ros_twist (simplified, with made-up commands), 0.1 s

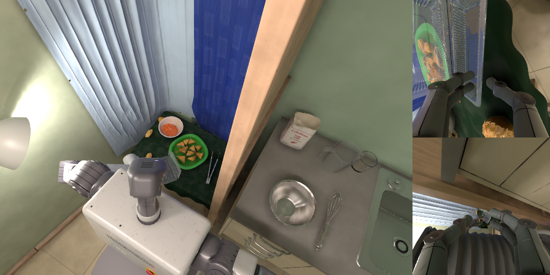R 178 -261 373, 75 58 -31, 4 -51 -86, 30, tips 0 -24 146, 12 23 147, -12 23 147. L 429 340 24, 48 -35 -80, -65 47 -60, 20, tips 0 18 144, 12 -20 146, -12 -20 146. Camera 3 -191 1605, 43 20 -88, 50 -87 5

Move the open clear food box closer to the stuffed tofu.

right_twist: {linear: {x: 0.000, y: 0.000, z: 0.000}, angular: {x: 0.00, y: 0.00, z: 0.00}}
right_gripper: {position: 0.030}
right_thumb: {thumb_x: 0.000, thumb_y: 0.000, thumb_z: 0.000}
right_index: {index_x: 0.000, index_y: 0.000, index_z: 0.000}
right_middle: {middle_x: 0.000, middle_y: 0.000, middle_z: 0.000}
left_twist: {linear: {x: -0.003, y: 0.002, z: 0.009}, angular: {x: 0.00, y: 0.00, z: 0.00}}
left_gripper: {position: 0.026}
left_thumb: {thumb_x: 0.000, thumb_y: 0.015, thumb_z: 0.008}
left_index: {index_x: 0.000, index_y: 0.000, index_z: 0.000}
left_middle: {middle_x: 0.000, middle_y: 0.000, middle_z: 0.000}
